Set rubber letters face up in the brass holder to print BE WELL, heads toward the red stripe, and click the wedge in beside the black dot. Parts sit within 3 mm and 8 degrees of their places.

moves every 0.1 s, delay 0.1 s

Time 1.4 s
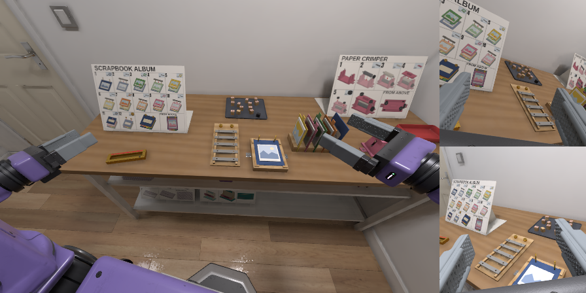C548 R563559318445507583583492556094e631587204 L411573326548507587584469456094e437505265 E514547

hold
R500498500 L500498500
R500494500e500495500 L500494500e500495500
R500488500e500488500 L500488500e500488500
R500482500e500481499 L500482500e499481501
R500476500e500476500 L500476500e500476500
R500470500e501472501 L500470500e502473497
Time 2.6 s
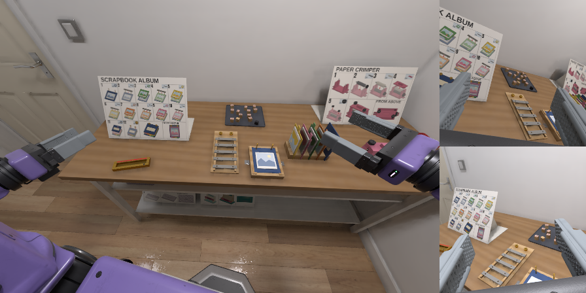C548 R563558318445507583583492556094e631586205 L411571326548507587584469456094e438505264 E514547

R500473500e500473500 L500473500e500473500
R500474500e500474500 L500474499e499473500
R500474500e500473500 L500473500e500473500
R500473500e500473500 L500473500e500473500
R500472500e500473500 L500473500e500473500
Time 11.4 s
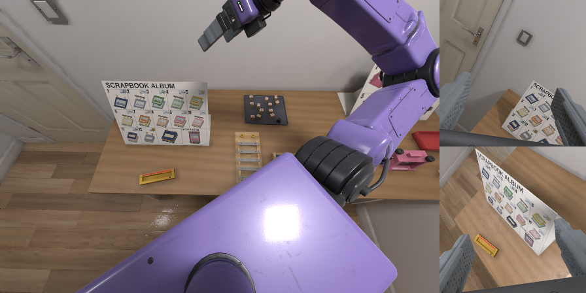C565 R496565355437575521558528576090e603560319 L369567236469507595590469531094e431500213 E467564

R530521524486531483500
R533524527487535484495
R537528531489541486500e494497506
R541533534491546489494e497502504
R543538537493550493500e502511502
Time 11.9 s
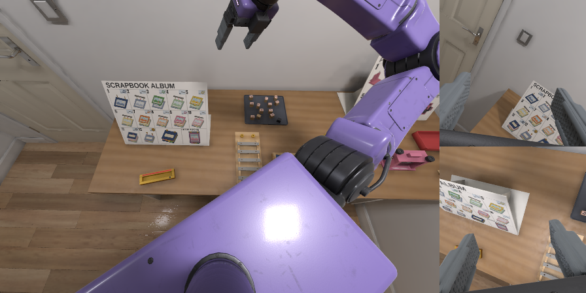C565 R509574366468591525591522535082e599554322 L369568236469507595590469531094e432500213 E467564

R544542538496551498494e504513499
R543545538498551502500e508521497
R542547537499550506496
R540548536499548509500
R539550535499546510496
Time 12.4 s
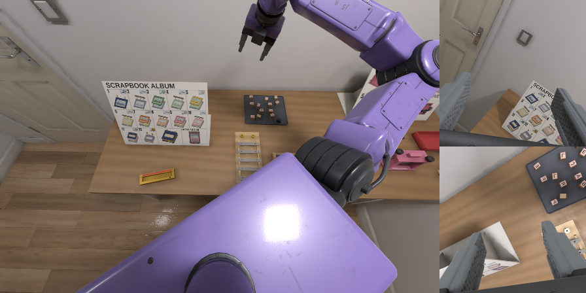C565 R527591381491594532591521463066e601561321 L369568236469507595590469531094e431500213 E467564

R537552533498544511500
R535554531496543511500
R534555529493542509500
R533557527490541507500
R532558525487539502500
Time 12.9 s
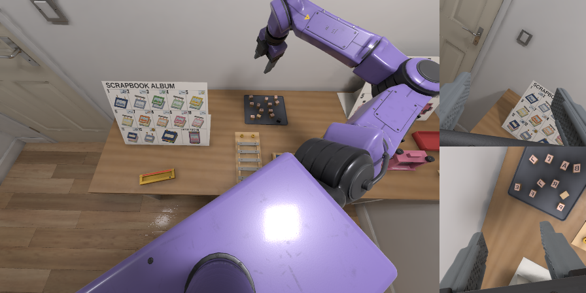C565 R542613395498595530546527415062e603567320 L369568236469507595590469531094e431500213 E467564

R531560523486537497497
R530559520486535492500
R528558518487532488497
R526558515488529485497
R523558513489525484497
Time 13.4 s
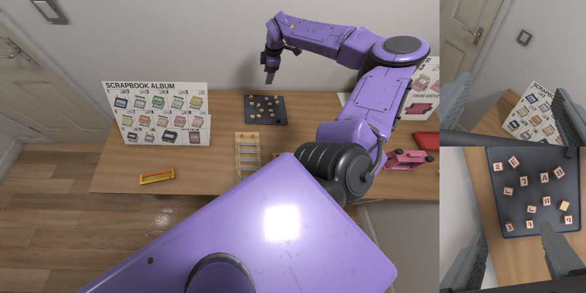C565 R555637404514599507494508400062e590561331 L369568236469507595590469531094e431500213 E467564

R517554510492519486500
R512547507495513489500
R507536504498507493500
R504526501499504496500
R502514500
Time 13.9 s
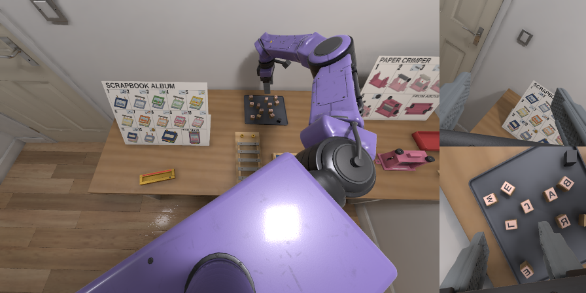C565 R562658408532594489468499405059e568570342 L369568236469507595590469531094e431500212 E467564

hold
hold
R500501500
hold
R500501500500500500478
R499505502
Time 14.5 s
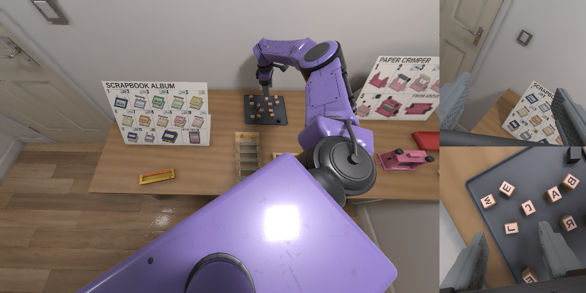C565 R563662409533594488467500406059e565573343 L369568236469507595590469531094e431500213 E467564

R499511503500500500473
R498518504
R498522503
R500522502
R502521501
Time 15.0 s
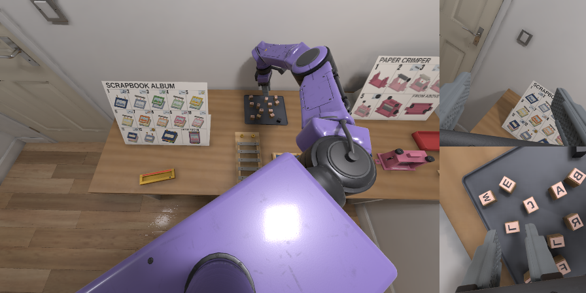C565 R562667410533594488466500406030e562577344 L369568236469507595590469531094e431500213 E467564

R504518500501501500500
R505517499501501500497
R505514499
R504513499
R503509499
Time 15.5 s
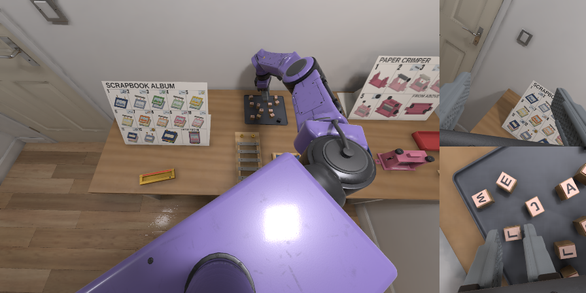C565 R564675410533594488466500406027e558584343 L369568236469507595590469531094e431500213 E467564

R502506499
hold
hold
R500500500
R500500500500500500489
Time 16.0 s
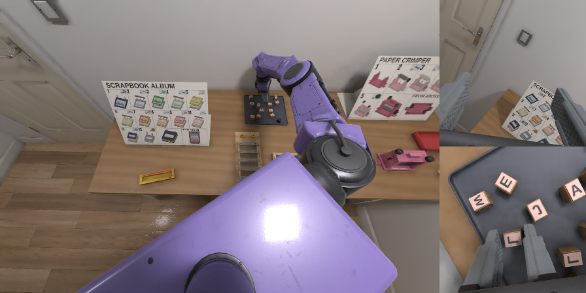C565 R565677409533594488466500406027e558586343 L369568236469507595590469531094e431500213 E467564

hold
hold
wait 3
R500492500
R499484499500499500500
R498474495501497502500
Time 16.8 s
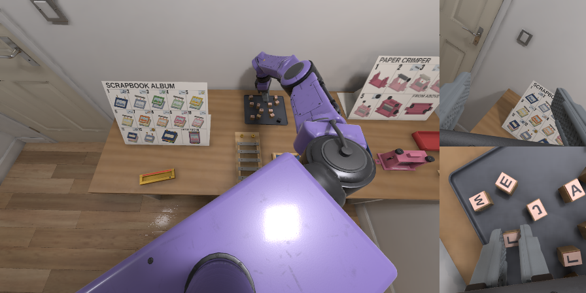C565 R565676409533594488466500406019e558586343 L369568236469507595590469531094e431500213 E467564

R495471489502493504500
R489475477504486508500
R482483466505479511500
R476489455507473512500
R470492449509468513500
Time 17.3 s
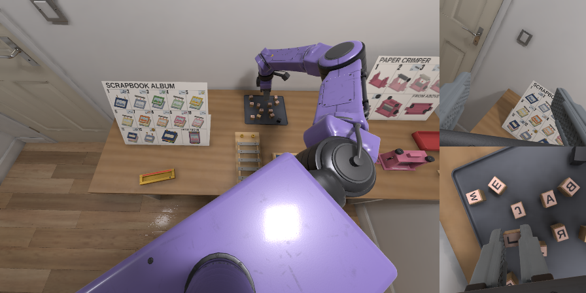C565 R561667402526597499483503402019e576571340 L369568236469507595590469531094e431500213 E467564

R466494446510465512500
R463495445510463510500
R462495445510462506500
R461495445509462504500
R460496446508462501500
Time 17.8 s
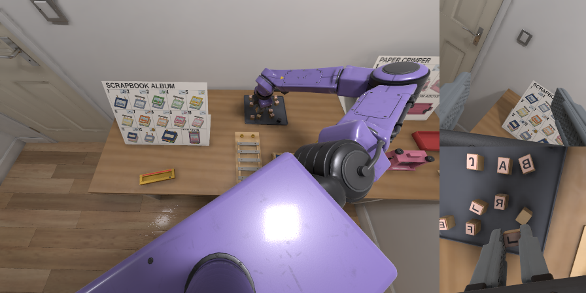C565 R547664379506597521533518407019e600571323 L369568236469507595590469531094e431500213 E467564

R459496447507463499500
R458497448505463497500
R457497448503463496500
R456498449501463496500
R454499450500462495500
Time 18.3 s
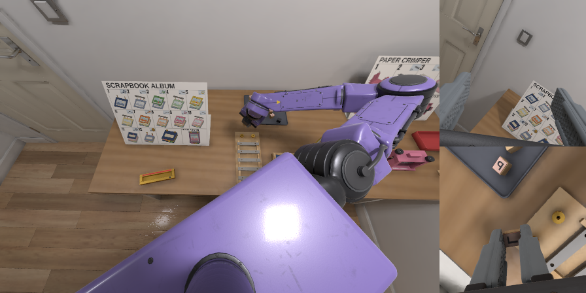C565 R529662357494595530576523440019e605574317 L369568236469507595590469531094e431500213 E467564

R452499451500462496500
R451500452500462496500e458483538
R449500454501462496500e451485539
R447500456501462496500
R445500458502461497500
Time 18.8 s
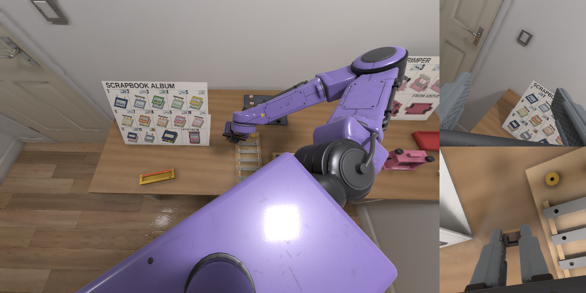C565 R509662336485596525598518490019e591568331 L369568236469507595590469531094e431500213 E467564

R444500460502461498500
R443501462502461498500
R441501464502462498500
R440501466503462498500
R439501468503463499500
